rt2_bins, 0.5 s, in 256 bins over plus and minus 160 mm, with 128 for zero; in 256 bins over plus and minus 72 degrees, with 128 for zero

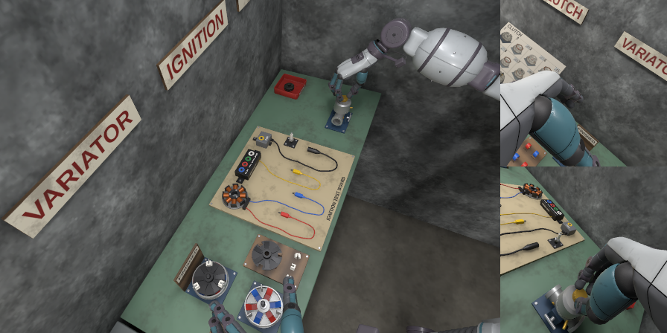R 421 -781 136, 1 1 -100, 98 19 1, 13, tips 22 42 152, 34 75 154, 8 76 154. L 597 6 316, 47 -75 -46, -86 -52 -3, 119, tips 21 13 152, 30 -130 154, 6 -130 154. Base. Camera 537 133 921, 17 -56 -81, -98 -20 -7

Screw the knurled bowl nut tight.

0 128 128 127 129 129 44 250 127 124 129 129 130 129 128 129 129 128 128 128 128 128 128 0 128 128 128 128 128 128 128 128 128 128 128 128
